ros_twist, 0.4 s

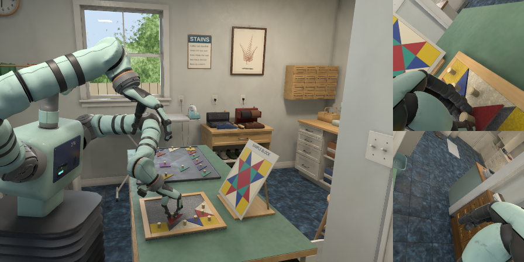R 499 -310 1286, 0 0 -100, 94 -34 0, 81, tips 13 -10 103, 18 89 104, 3 90 105. L 512 -75 938, 3 3 -100, -97 -24 -4, 7, tips 13 -27 105, 20 -46 105, 6 -46 105. Base. Camera 658 -953 1447, -7 97 -23, 100 8 1

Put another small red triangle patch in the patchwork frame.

right_twist: {linear: {x: 0.000, y: 0.000, z: 0.000}, angular: {x: 0.00, y: 0.00, z: 0.00}}
right_gripper: {position: 0.081}
right_thumb: {thumb_x: 0.000, thumb_y: 0.000, thumb_z: 0.000}
right_index: {index_x: 0.000, index_y: 0.000, index_z: 0.000}
right_middle: {middle_x: 0.000, middle_y: 0.000, middle_z: 0.000}
left_twist: {linear: {x: -0.001, y: -0.008, z: -0.038}, angular: {x: -0.03, y: 0.01, z: 0.00}}
left_gripper: {position: 0.005}
left_thumb: {thumb_x: 0.000, thumb_y: 0.000, thumb_z: 0.000}
left_index: {index_x: 0.000, index_y: 0.000, index_z: 0.000}
left_middle: {middle_x: 0.000, middle_y: 0.000, middle_z: 0.000}
cmd_vel: {linear: {x: 0.000, y: 0.000}, angular: {z: 0.000}}
